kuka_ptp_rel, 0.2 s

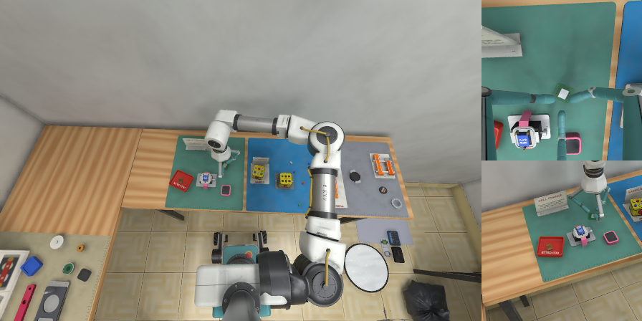R joints 109 15 -106 91 -78 77 19, 502 70 8, 0 0 -100, -59 -81 0, 27, tips 0 -20 168, 17 10 168, -17 10 168. Torso joints 265. Camera 135 -6 914, 40 -1 -92, -3 -100 0

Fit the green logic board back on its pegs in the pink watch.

PTP_REL {A1 -0.25, A2 0.11, A3 -0.20, A4 0.23, A5 -0.64, A6 -0.32, A7 -0.67}
GRIP(27.2)
